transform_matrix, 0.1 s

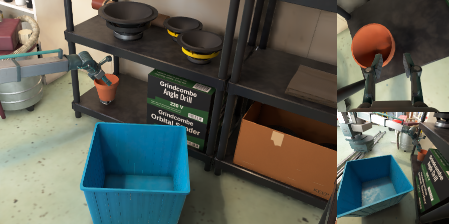R 986 -354 198, 62 -4 -78, -32 -92 -20, 43. Base. Camera -428 -1471 1264, 73 37 -58, 49 -87 6
matrix: 0.712 -0.323 0.624 0.986 -0.380 -0.924 -0.045 -0.354 0.591 -0.205 -0.780 0.198; gripper: 0.043
base: 0.000 0.000 0.000

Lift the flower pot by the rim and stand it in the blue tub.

matrix: 0.711 -0.321 0.626 0.989 -0.379 -0.924 -0.044 -0.353 0.593 -0.206 -0.778 0.198
